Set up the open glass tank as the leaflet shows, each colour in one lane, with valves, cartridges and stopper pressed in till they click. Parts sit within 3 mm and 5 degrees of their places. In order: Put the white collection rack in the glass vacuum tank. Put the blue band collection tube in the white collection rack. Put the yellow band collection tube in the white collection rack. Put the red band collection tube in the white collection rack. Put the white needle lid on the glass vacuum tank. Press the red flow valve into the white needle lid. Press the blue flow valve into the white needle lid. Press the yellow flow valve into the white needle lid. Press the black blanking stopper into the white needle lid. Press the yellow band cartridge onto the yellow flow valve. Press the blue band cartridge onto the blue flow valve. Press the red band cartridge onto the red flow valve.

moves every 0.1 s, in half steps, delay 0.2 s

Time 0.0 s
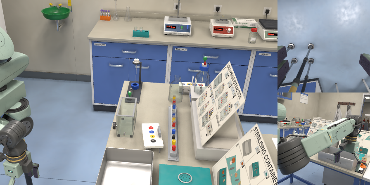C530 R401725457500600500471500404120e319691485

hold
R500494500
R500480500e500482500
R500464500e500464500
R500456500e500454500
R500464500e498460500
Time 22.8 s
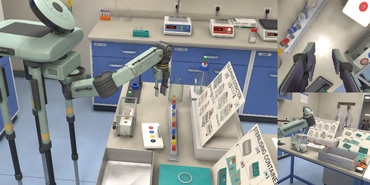C530 R535712621499600500414499448031e468674566

R568540524499542498500
R544544514499526496500
R519540507
R502524500500502498500
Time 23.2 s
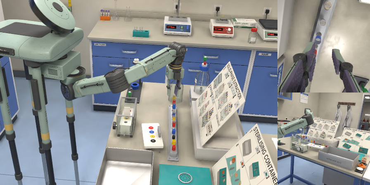C530 R552717628499600500402499481031e480675577

hold
R500502500
hold
R500504500
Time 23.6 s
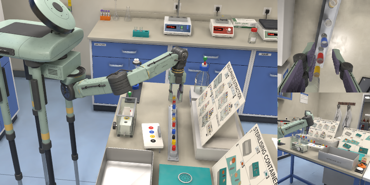C530 R554722629500600500401500486031e482677577

R500520500
R499536498e498510491
R499544498e498512489
R498540500e500510492
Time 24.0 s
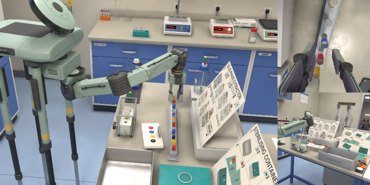C530 R554726628500600500401500486031e482679576

R500524500e499510494
R500508500
hold
R500500500500500500477
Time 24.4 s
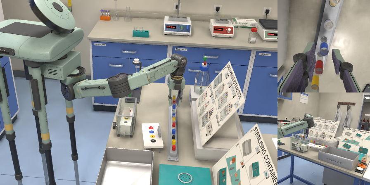C530 R554731628500600500401500486031e482681575

hold
hold
hold
hold
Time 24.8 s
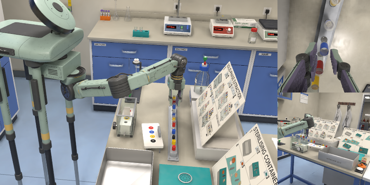C530 R554731628500600500401500486017e482681575

hold
hold
hold
hold
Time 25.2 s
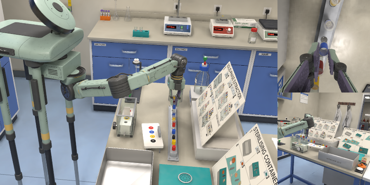C530 R554731628500600500401500486015e482681575

hold
R500478500
R498454500
R496422499
R494404499e491456520
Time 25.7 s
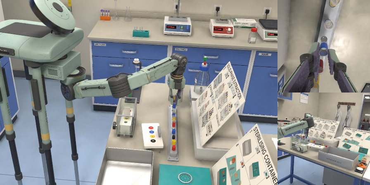C530 R554727628500600500401500486015e481679576

R481392495e482448516
R461398491e477464501
R436418483e467484476
R417438476
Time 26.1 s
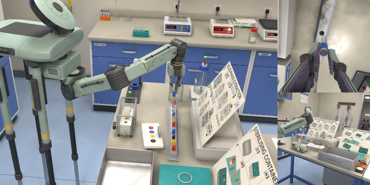C530 R549706627501600500401501486015e478670578

R402462471
R392480470
R390494470
R388500468e419502444
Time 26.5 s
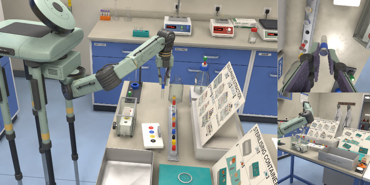C530 R533697623501600500401501486015e469668571

R388502468e414506447
R390502470
R390506470
R394516471e409514460
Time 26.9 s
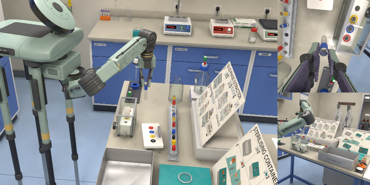C530 R510696616501600500401501486015e452669559

R421546477e424520466
R452574487e452534470
R479574495
R492554498
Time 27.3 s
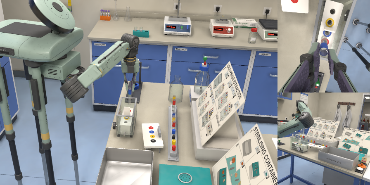C530 R491702611501600500401501486015e434672550

R498526500
hold
hold
hold
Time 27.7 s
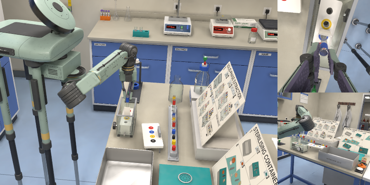C530 R489712611500600500401500486015e431678547

R500512500
R500522498
R500528498
R500528500
R500536500
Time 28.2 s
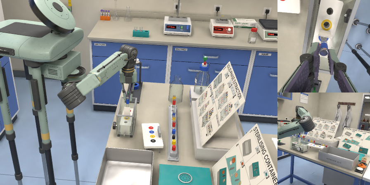C530 R490716610500600500401500486015e431680546

R500548500
R500550500
R500546500
R500532500
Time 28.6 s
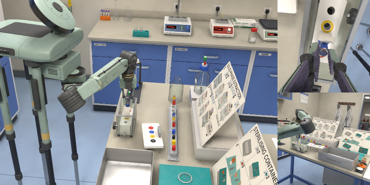C530 R490723610500600500401500486015e431682545

R500518500
R500506500
R500502500
hold
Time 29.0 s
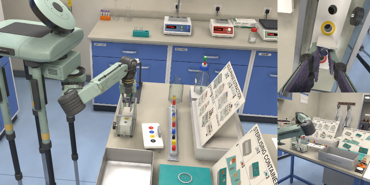C530 R490729610500600500401500486015e431686544

hold
R500500500500500500510
R500500500500500500509
hold
hold
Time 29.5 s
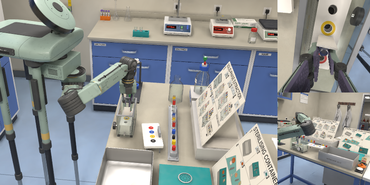C530 R490729610500600500401500486021e431686544

hold
hold
hold
hold
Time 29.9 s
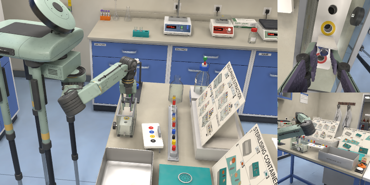C530 R490729610500600500401500486024e431686544

R500482500
R500460500
R505432503
R513418507500502500506
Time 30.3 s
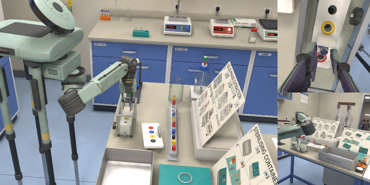C530 R490726610500600500401500486024e431684544

R542436524500508500500
R571466539500514500500e562446541
R589488550500518500500
R593498551498518500500e592478546
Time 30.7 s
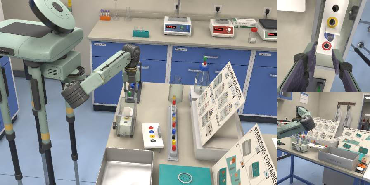C530 R498713615500600500400500491030e439675550

R593502551500518500500e601504544
R592504553500518498500e593502549
R594504553500520498500
R592504553499520498500
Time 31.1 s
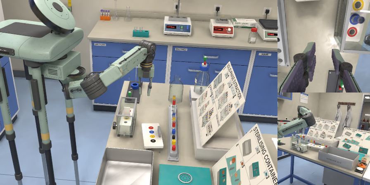C530 R517712626499600500400499504030e459672560

R592504553500518498500
R593504551501518496500
R595504551501518496500
R593506551499518498500
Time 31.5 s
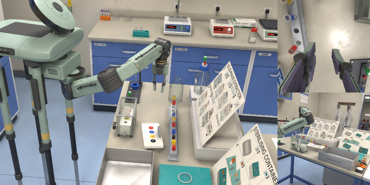C530 R534713635499600500401499516030e471671570

R582522546499516498500e554510568
R567538538499514498500e543516553
R542544522e527520527
R517540508500504498500e510516502
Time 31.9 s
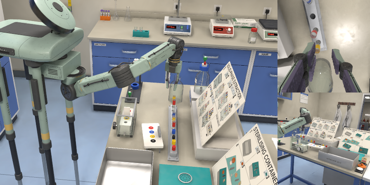C530 R552715645499600500404499528030e485672586

R504526501
hold
hold
hold
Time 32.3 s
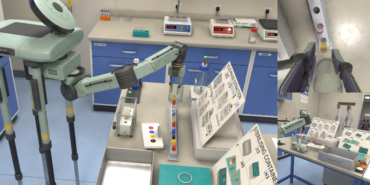C530 R555722647500600500405500531030e488675589

R500520500
R498538500
R499546498
R500538498
R500524500
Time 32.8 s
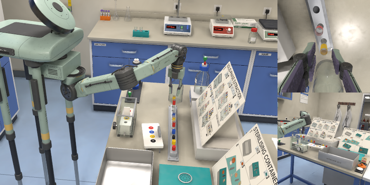C530 R555726647500600500405500531030e489677588

hold
hold
R500498500500500498478
hold
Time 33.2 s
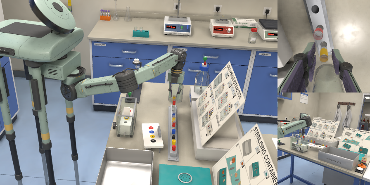C530 R555731647500600500405500531030e489680586

R500500500500500500500
hold
hold
hold
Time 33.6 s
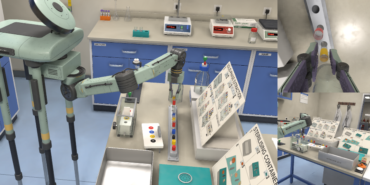C530 R555731647500600500405500531017e489680586

hold
hold
hold
hold
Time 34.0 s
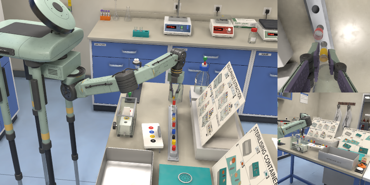C530 R555731647500600500405500531015e489680586

R500480500
R500456500e494478509
R498426500e490464516
R495406497e489458520
R486396490e484458515
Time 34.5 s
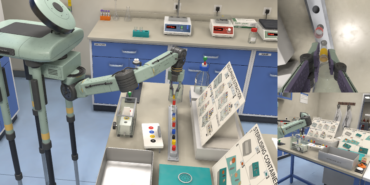C530 R555727647500600500405500531015e488678587

R475396484e476456507
R458408470e464458487
R442422458e454464469
R427444446e454490444
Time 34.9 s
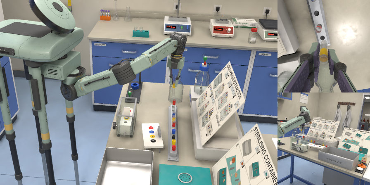C530 R553707645501600500405500530015e485669590

R418464439e449504430
R413482434e438506424
R411494434e429504426
R411500434e426506431
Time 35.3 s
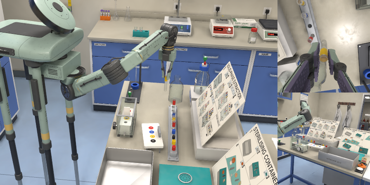C530 R536693633501600500405501530015e471665575

R411502434e419506436
R409502431e408504439
R409500433e408508445
R407502433e410520448
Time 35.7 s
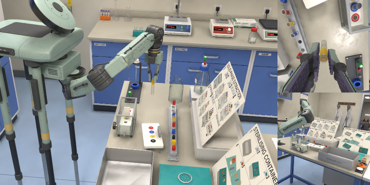C530 R517693619501600500405501530015e453666561

R410504436
R416518437e409528458
R422538440e392518468
R444566460e407516478
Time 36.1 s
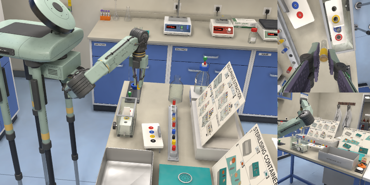C530 R501693608501600500405501530015e439670553

R470584479e443526480
R492574492e477528484
R499550498
R498524500
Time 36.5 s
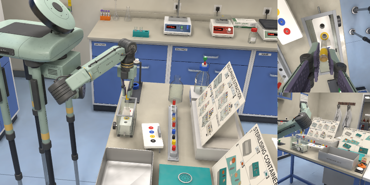C530 R489707599500600500405500530015e420676547

R500508502
hold
R500500500
R500502498
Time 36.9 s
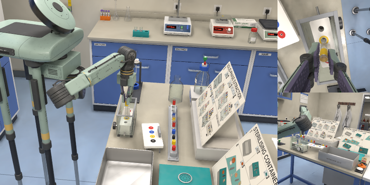C530 R489712599500600500405500531015e420677546

R499510498
R499522498
R499526498
R500528500
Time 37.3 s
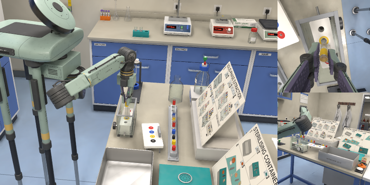C530 R488713598500600500405500531015e420678546

R500536500
R500546500
R500550500
R500546500
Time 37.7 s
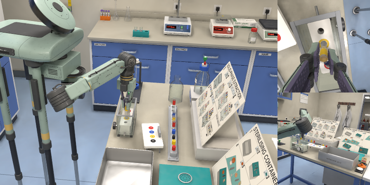C530 R488722598500600500405500531015e419682544

R500532500
R500516500
R500506500
hold
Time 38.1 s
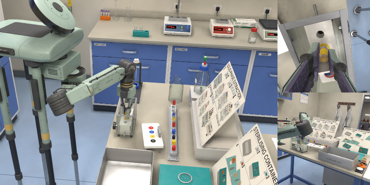C530 R488729598500600500405500531015e419685543

hold
R500500500500500500510
R500500500500500500509
hold
hold
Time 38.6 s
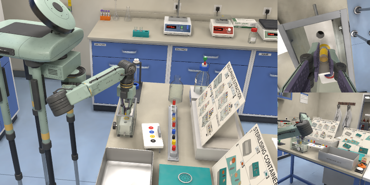C530 R488729598500600500405500531015e419685543

hold
hold
hold
R500482500
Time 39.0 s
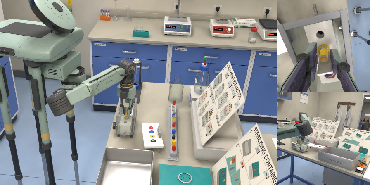C530 R488729598500600500405500531024e419685543

R500458500
R505430503
R516420510500498500506
R545436527500496500500
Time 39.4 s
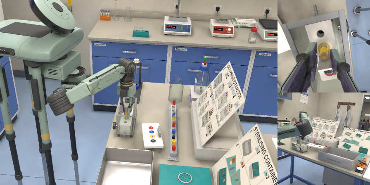C530 R488725598500600500405500531024e419684543

R572468544500492502500
R590490554500490502500e598462536
R593500557500490500500
R592502555500492498500
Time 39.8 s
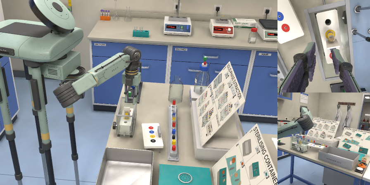C530 R497712603500600500404500528030e430676548

R593504557500492498500
R594504555500492498500
R592502555500490498500
R591502557500490498500
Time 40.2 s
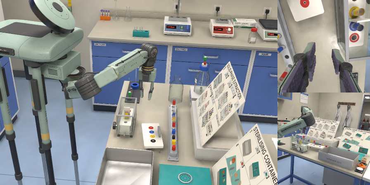C530 R516712615499600500402499521030e451671556

R593504557499490498500
R595504557499490498500e578502570
R592508555501492496500e570506568
R581522548501492496500
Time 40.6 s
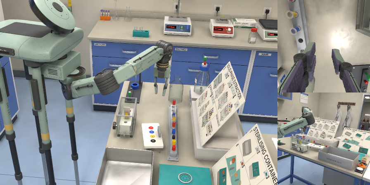C530 R535713626499600500401499514030e470672569

R569538539500494498500
R542544522500496498500
R516540510
R502526500
